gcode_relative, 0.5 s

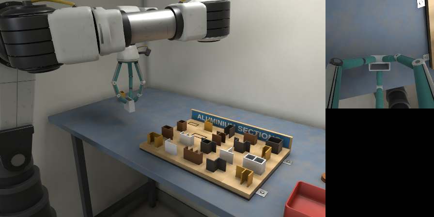R 437 26 903, -1 1 -100, -69 -73 0, 23, tips 0 -17 198, 14 6 198, -19 10 200. Base. Camera -139 -729 1217, 66 67 -35, 71 -71 -2

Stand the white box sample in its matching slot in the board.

G91 G1 X35.7 Y-135.4 Z-0.3 A0.0 B0.5 C7.1 S8.1
M100 (index) 0.2 -1.0 -0.1
